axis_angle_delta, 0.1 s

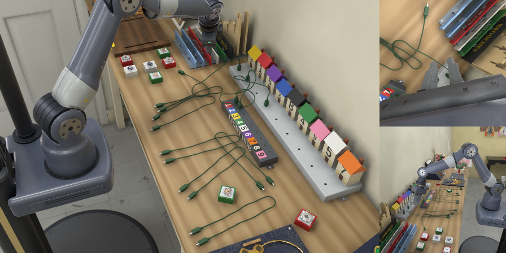R 604 269 1006, 17 35 -92, 34 86 38, 22. Base. Camera 117 -913 1848, 24 68 -70, 94 -33 0

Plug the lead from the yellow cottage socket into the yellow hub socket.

position: -2.2 0.9 -0.5; rotation: 0.16 0.79 -0.59 9.4
base: 0.0 0.0 0.0
